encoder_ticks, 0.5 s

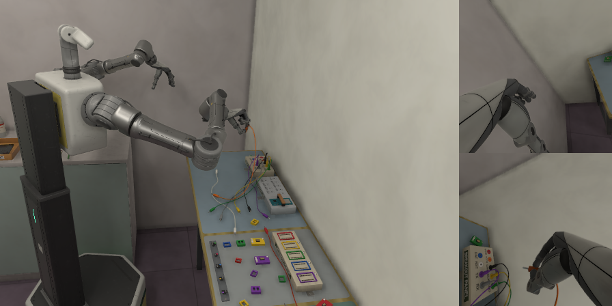R joints 41 62 -26 113 -160 76 -152, 703 -360 246, 43 -46 -78, 90 17 39, 0, tips 18 39 122, 19 60 123, 7 49 68, -11 47 60. L joints 63 60 -39 124 59 -97 66, 636 223 335, 0 0 -100, -100 0 0, 104, tips 9 10 133, 25 -112 135, 7 -113 135, -11 -113 131. Torso joints 748. Base. Camera -528 -1481 901, 64 64 -42, 72 -69 5
2518,2754,1756,3328,230,2912,322,0,18,39,122,19,60,123,7,49,68,-11,47,60,2761,2727,1599,3455,2717,943,2797,104,9,10,133,25,-112,135,7,-113,135,-11,-113,131,748,0,0,2048

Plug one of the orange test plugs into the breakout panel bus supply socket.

2819,2648,1343,2961,227,2836,287,0,20,62,111,24,40,110,7,49,68,-11,47,60,2762,2728,1601,3456,2721,942,2797,104,9,10,133,25,-112,135,7,-113,135,-11,-113,131,746,0,0,2048
